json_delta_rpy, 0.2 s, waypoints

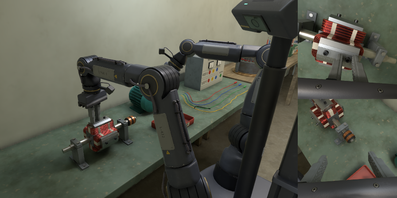R 439 -55 247, 35 51 -78, 83 -56 0, 80. L 513 226 167, 0 1 -100, -22 97 1, 17. Base. Camera -178 607 599, 65 -64 -41, -70 -71 1

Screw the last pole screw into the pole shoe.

{"right": {"position": {"x": 0.0, "y": 0.3, "z": 0.0}}, "left": {"position": {"x": 0.7, "y": 0.5, "z": 0.2}, "rotation": {"roll": -0.4, "pitch": -0.3, "yaw": 29.6}}, "base": {"forward": 0.0, "left": -0.1, "turn_left": 0.0}}
